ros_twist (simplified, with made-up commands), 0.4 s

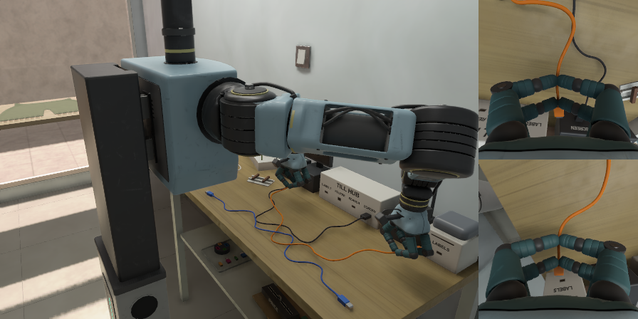R 467 -292 62, -3 1 -100, 25 97 0, 0, tips 19 -6 110, 19 8 110, -19 8 110, -19 -7 110. L 465 130 65, 0 0 -100, -17 99 0, 0, tips 19 5 110, 19 -8 110, -19 -8 109, -19 7 109. Base. Camera -225 -715 602, 46 80 -37, 86 -51 -2

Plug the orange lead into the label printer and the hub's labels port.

right_twist: {linear: {x: 0.074, y: -0.038, z: -0.075}, angular: {x: 0.01, y: 0.00, z: 0.40}}
right_gripper: {position: 0.000}
right_thumb: {thumb_x: 0.000, thumb_y: 0.000, thumb_z: 0.000}
right_index: {index_x: 0.000, index_y: 0.000, index_z: 0.000}
right_middle: {middle_x: 0.000, middle_y: 0.000, middle_z: 0.000}
right_ring: {ring_x: 0.000, ring_y: 0.000, ring_z: 0.000}
left_twist: {linear: {x: 0.076, y: -0.066, z: -0.082}, angular: {x: 0.02, y: 0.01, z: -0.37}}
left_gripper: {position: 0.000}
left_thumb: {thumb_x: 0.000, thumb_y: 0.000, thumb_z: 0.000}
left_index: {index_x: 0.000, index_y: 0.000, index_z: 0.000}
left_middle: {middle_x: 0.000, middle_y: 0.000, middle_z: 0.000}
left_ring: {ring_x: 0.000, ring_y: 0.000, ring_z: 0.000}
cmd_vel: {linear: {x: 0.000, y: 0.000}, angular: {z: 0.000}}
